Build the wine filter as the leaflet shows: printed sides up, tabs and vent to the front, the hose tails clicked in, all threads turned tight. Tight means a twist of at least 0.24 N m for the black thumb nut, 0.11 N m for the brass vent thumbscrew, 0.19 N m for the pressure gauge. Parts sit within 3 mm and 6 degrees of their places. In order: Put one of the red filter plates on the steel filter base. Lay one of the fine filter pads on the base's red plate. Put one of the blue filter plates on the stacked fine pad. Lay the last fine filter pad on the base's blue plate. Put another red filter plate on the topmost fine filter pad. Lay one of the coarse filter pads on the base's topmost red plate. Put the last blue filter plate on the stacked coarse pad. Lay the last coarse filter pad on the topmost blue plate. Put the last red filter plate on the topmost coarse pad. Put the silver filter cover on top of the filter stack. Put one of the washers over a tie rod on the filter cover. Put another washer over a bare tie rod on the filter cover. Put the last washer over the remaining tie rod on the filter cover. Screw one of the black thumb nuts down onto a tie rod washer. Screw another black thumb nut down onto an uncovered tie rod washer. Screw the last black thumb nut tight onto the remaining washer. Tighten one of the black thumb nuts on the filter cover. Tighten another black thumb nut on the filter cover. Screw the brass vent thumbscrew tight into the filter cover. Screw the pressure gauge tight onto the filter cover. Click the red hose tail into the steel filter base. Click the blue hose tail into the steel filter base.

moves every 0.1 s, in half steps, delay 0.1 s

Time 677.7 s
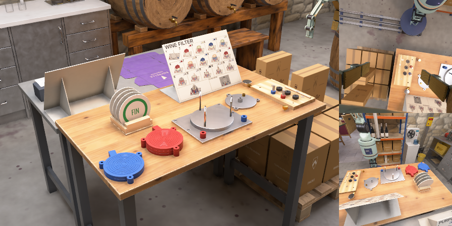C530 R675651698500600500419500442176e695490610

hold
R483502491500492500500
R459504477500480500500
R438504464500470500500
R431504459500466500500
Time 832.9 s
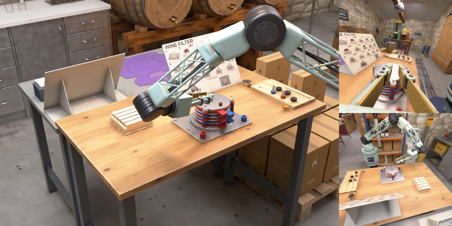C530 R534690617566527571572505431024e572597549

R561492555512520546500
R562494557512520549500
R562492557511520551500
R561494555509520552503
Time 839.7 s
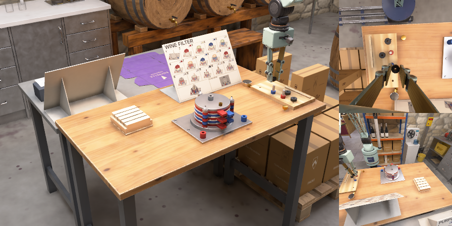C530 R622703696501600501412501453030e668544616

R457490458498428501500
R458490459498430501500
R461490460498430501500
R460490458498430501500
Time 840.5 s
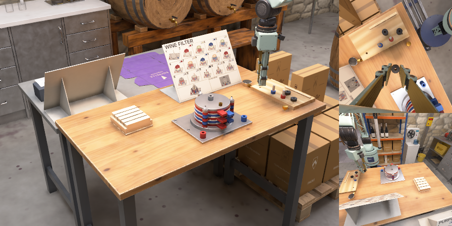C530 R603698677501600501505501400030e660540605

R458490459497430502500
R458490459497430502500
R458490459498430501500
R458490459498430501500
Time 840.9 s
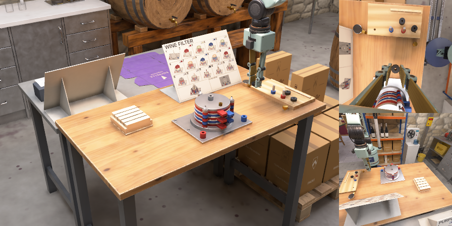C530 R594696668501600501556500417030e657539600

R458490459498428501500
R459492461498428501500
R460490458498430501500
R460490458497430502500
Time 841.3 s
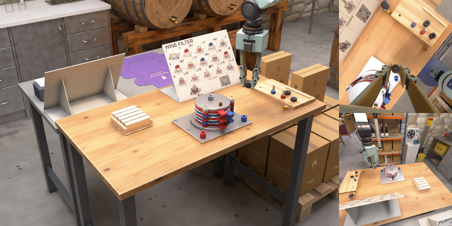C530 R585694659501600501592500460030e653538594

R457490458497428502500
R457490458498428501500
R457490458498430501500
R458490459498430501500
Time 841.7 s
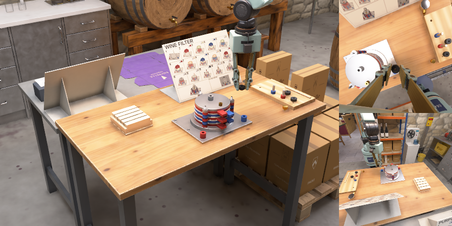C530 R574691649501600501598499522030e649538588

R459492461498430501500
R467494466498432501500
R471500470498438501500
R478510478497462502500
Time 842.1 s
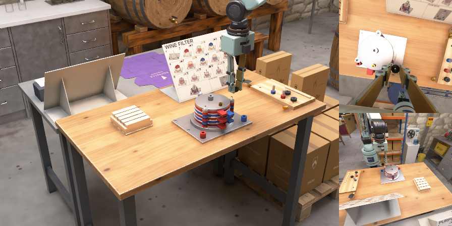C530 R567690642501600501577499564030e646538585

R485520486498486501500
R494516494498496501500
hold
hold
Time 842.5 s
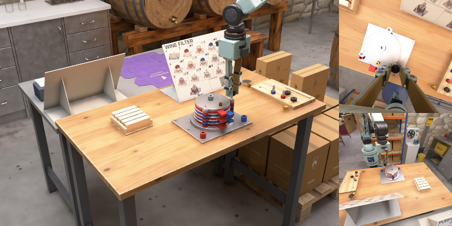C530 R564693639501600500569500573030e643539585

hold
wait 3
R497502499
hold
R498502501
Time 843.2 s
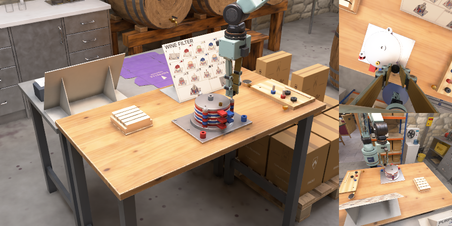C530 R564693639500600500569500573030e643539585

hold
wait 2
R502502499
R502504499
hold
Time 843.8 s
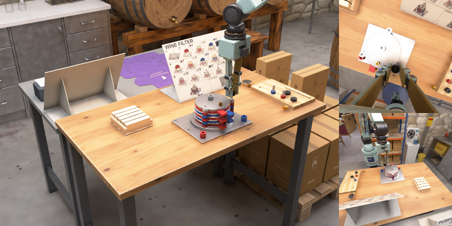C530 R564693639500600500569500573030e643540585

hold
hold
R500502500
R500506500
R500512500
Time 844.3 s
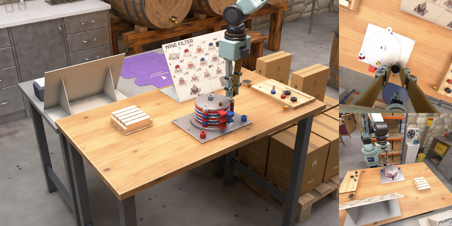C530 R564694639500600500569500573030e643540585

R500514500
R502510499
R502504499
R502504499
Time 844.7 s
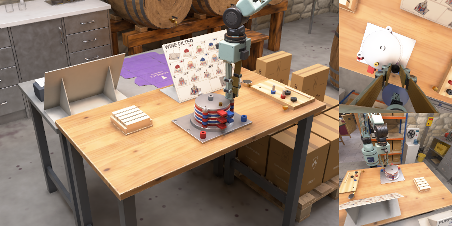C530 R564696639500600500569500573030e642540586

R502504499500500500500
hold
hold
R502502499500534500500
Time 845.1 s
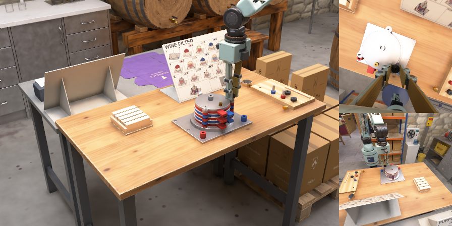C530 R564697639500600500569500573030e642540586

R502502499500568500500
R502502499499578498500
R502502499497580499500
R502502499500580500500
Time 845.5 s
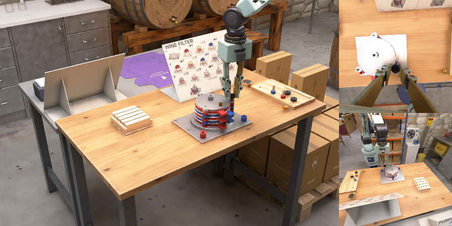C530 R564697639500600500595500532030e642540586

R502502499500578500500
R502502499500578500500
R502502499498580501500
R502502499500580500500
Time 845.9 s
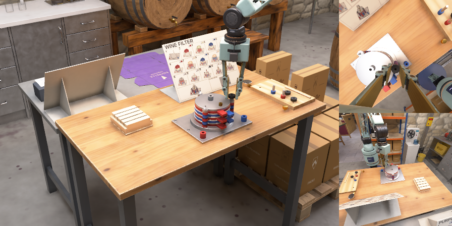C530 R564697639500600500594500465030e642540586

R502502499500580500500
R502500499500580500500
R502500499498580501500
R502500499498578501500
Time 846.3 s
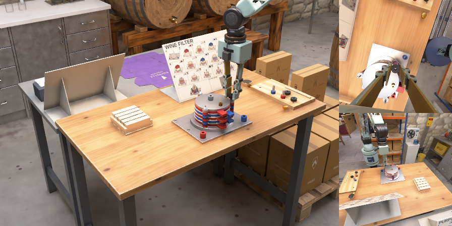C530 R564697639500600501562500422030e642540586

R502500499500578500500
R502500499500580500500
R502500499500580500500
R502500499500580500500
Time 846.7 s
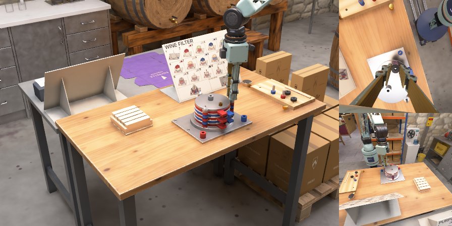C530 R564697639500600500506500400030e642540586

R502500499499580498500
R502500499500578500500
R502500499500578500500
R502500499500580500500
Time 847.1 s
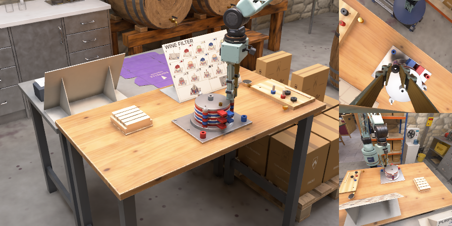C530 R564697639500600501448500414030e642540586

R502500499499580498500
R502500499498578501500
R502500499498578501500
R502500499500580500500
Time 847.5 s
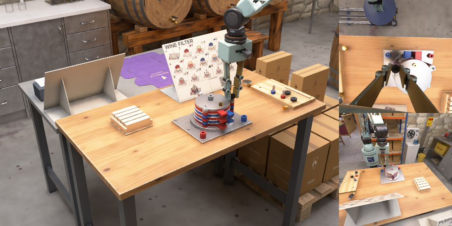C530 R564697639499600500409500460030e642540586

R502500499499580498500
R502500499498580501500
R502500499498578501500
R502500499499578498500
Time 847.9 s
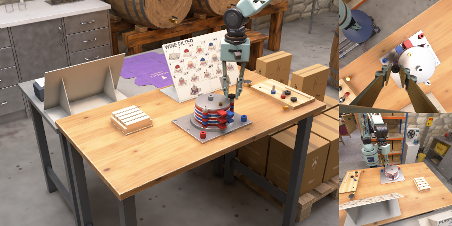C530 R564697639500600500404500527030e642540586

R502500499499580498500
R502500499500580500500
R502500499500578500500
R502500499500578500500
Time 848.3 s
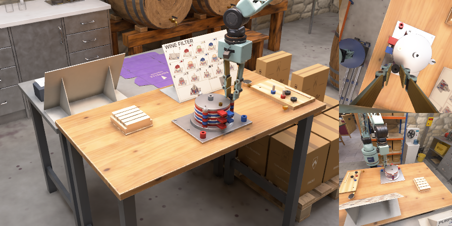C530 R564697639500600500431500573030e642540586

R502500499500580500500
R502500499498580501500
R502500499498578501500
R502500499500580500500
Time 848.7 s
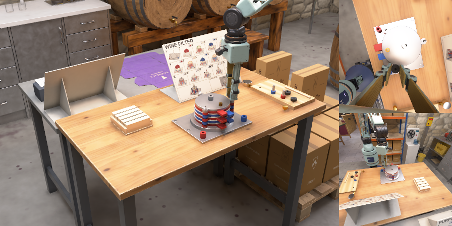C530 R564697639499600500485500599030e642541586

R502498499499576498500
R502498499499562498500
R502498499500546500500
R502498499500524500500
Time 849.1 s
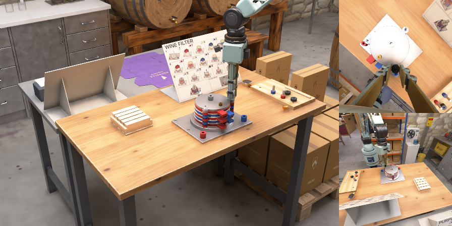C530 R564697639500600500536500593030e642541586

hold
hold
R502498499500500500510
R502498499499500498509
hold
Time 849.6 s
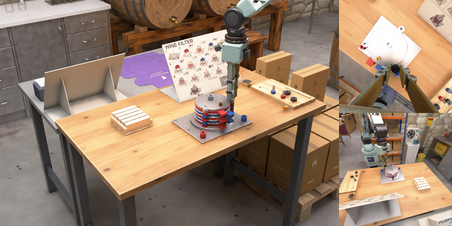C530 R564697639499600500542500591030e642540586

R500498500
R500498500500490500500
R498502501500460500500
R500500500500432500500
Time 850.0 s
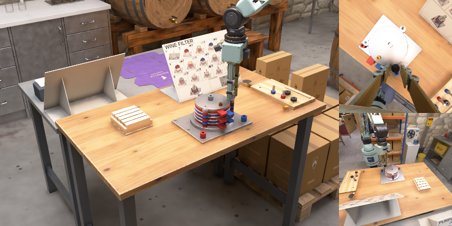C530 R564697639500600500535500594039e642541586

R500500500500422500500
R500500500500422500500
R500500500500424500500
R500500500500422500500
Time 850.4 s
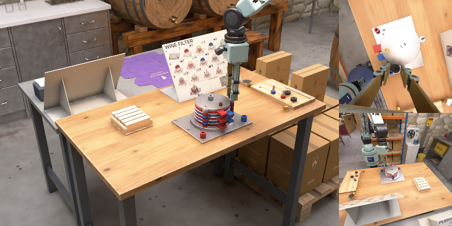C530 R564697639500600500477500597039e642541586

R500500500500422500500
R500500500500422500500
R500500500500422500500
R500500500500422500500
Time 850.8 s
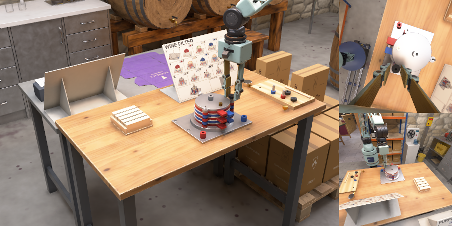C530 R564697639500600500420500560039e642541586

R500500500500424500500
R500500500500422500500
R500500500500422500500
R500500500500424500500
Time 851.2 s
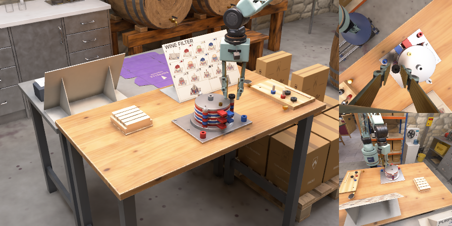C530 R564697639500600500400500504039e642540586

R500500500500422500500
R500500500500422500500
R500500500500422500500
R500500500500422500500
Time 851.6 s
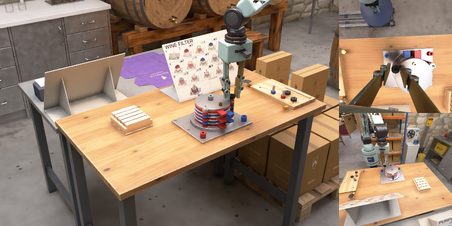C530 R564697639500600500412500452039e642540586

R500500500500422500500
R500500500499422498500
R500500500500422500500
R500500500500422500500
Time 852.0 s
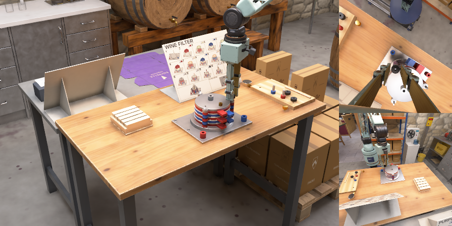C530 R564697639500600500456500410039e642541586

R500498500500424500500
R498500501500422500500
R500500500500422500500
R500500500500422500500
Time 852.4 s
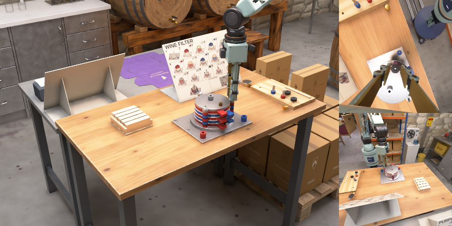C530 R564697639500600500515500401039e642541586

R500500500500422500500
R500500500500422500500
R500500500500424500500
R500500500500424500500
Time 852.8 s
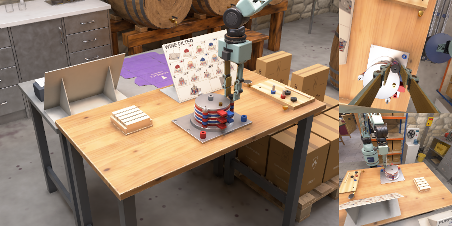C530 R564697639500600500569500428039e642541586

R500500500500422500500
R500500500500422500500
R500500500500422500500
R500500500500422500500
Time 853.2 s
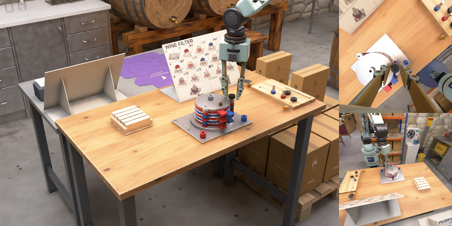C530 R564697639500600500598500480039e642541586

R500500500500422500500
R500500500500424500500
R500500500500422500500
R500500500500428500500
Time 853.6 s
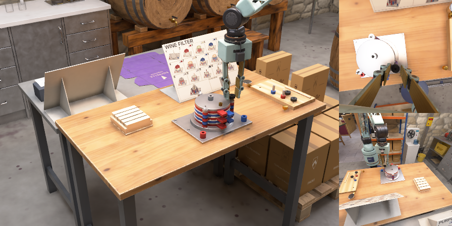C530 R564697639501600500588499547039e641541586

R500500500500442500500
R500500500498460501500
R500500500498482501500
R501500502500496500500
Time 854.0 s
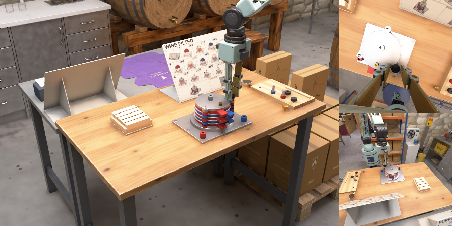C530 R564697639500600500569500572039e642541586

R500500500
R500500500500500500481
hold
hold
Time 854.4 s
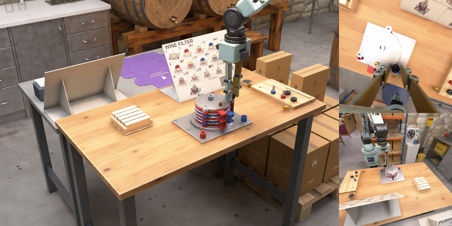C530 R564697639500600500569500573030e642541586

hold
hold
hold
R500500500500516500500
R500500500500548500500
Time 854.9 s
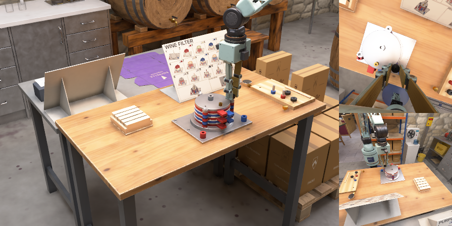C530 R564697639500600500569500573029e642541586

R500500500500572500500
R500500500500578500500
R500500500500578500500
R500500500500578500500
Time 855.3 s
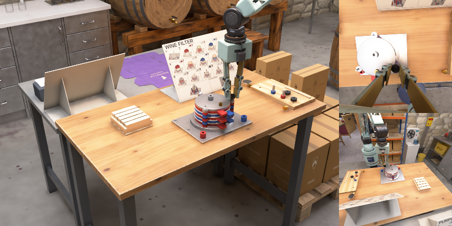C530 R564697639500600500595500533029e642541586

R501500502500578500500
R501500502500578500500
R501500502500578500500
R502500499502578499500
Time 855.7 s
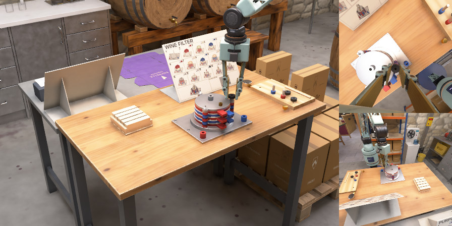C530 R564697639500600500596500472029e642540586

R503500501500576500500
R503500501500578500500
R503500501500578500500
R502500499499578498500
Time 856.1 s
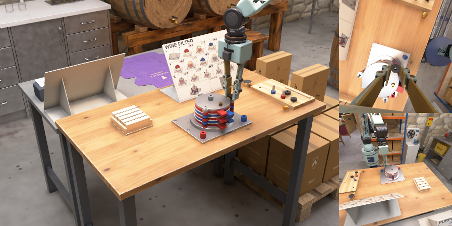C530 R564697639499600500563500422029e642540586

R502500499499578498500
R502500499500578500500
R502500499500578500500
R502500499500578500500
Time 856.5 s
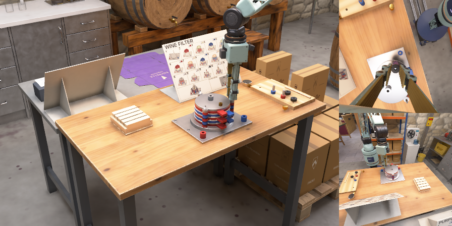C530 R564697639500600500507500400029e642540586

R502500499499578498500
R502500499498578501500
R502500499500578500500
R502500499500578500500
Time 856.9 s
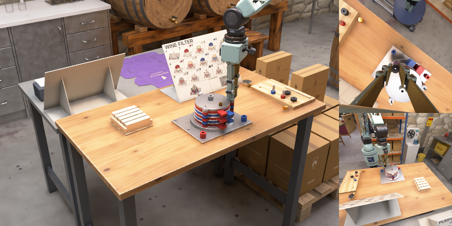C530 R564697639500600500449500414028e642540586

R502500499497578499500
R502498499498578501500
R502498499500578500500
R502498499500578500500
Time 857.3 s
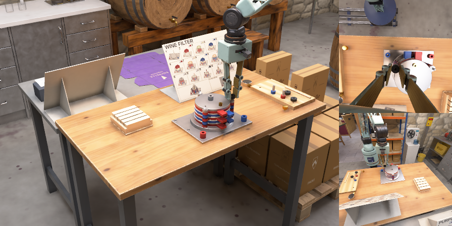C530 R564697639500600500409500459028e642540586

R502498499498578501500
R502498499500578500500
R502498499500578500500
R502498499498578501500
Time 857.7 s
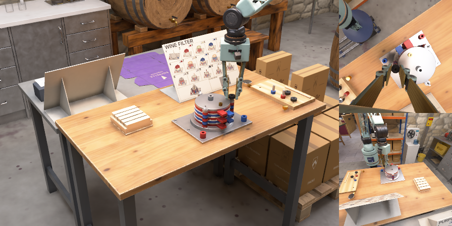C530 R564697639500600501404500526028e641541586

R502498499498578501500
R502498499500578500500
R502498499500578500500
R502498499500578500500
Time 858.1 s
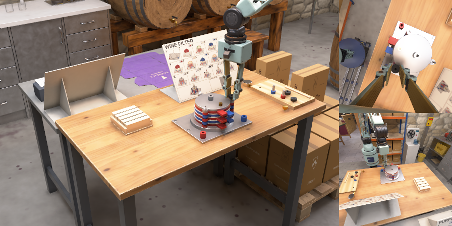C530 R564697639500600500431500572028e642541586

R502498499500578500500
R502498499500576500500
R502498499500578500500
R502498499500578500500
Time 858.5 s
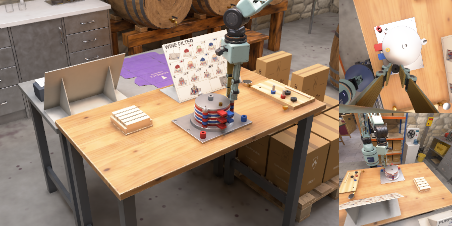C530 R564697639500600500484500599028e642541586

R502498499500570500500
R502498499500556500500
R502498499500536500500
hold
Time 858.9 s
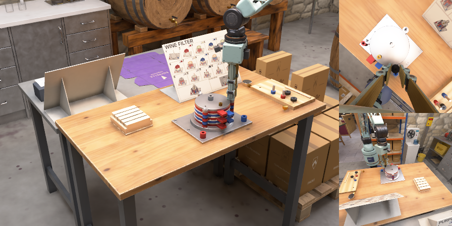C530 R564697639500600500536500593028e642541586

hold
R502498499500500500510
hold
hold
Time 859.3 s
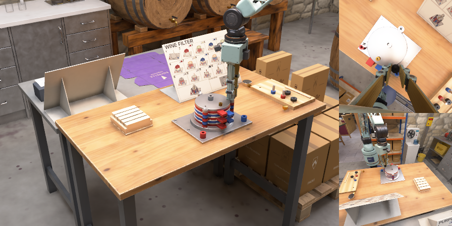C530 R564697639500600501543500590028e642541586

hold
hold
hold
hold
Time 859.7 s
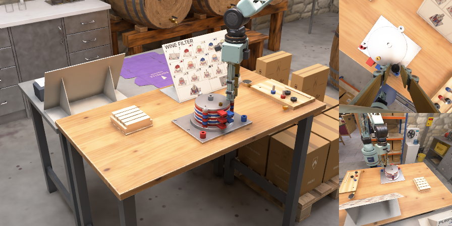C530 R564697639500600501543500590039e642540586

R500500500499478498500
R500500500499446498500
R498500501500426500500
R500500500498422501500
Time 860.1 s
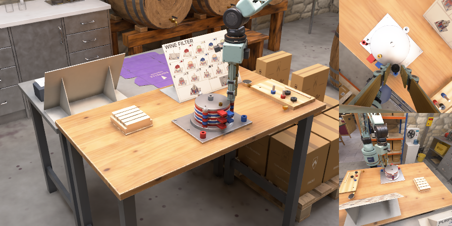C530 R564697639501600500524500597039e642541586

R500500500500422500500
R500500500500420500500
R499500498500422500500
R500500500500422500500
